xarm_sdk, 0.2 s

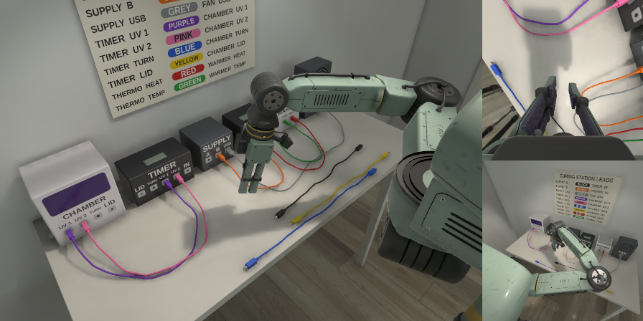R 617 21 92, 10 19 -98, 89 -45 1, 22. Base. Camera 156 394 647, 61 -48 -63, -63 -77 -3
arm.set_servo_cartesian([617.2, 20.9, 92.3, 179.7, -12.1, 63.3])
arm.set_gripper_position(156)
base.move(0.0, 0.0, 0.0)

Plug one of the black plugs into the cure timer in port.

arm.set_servo_cartesian([581.7, 0.2, 86.3, 180.1, -11.9, 77.7])
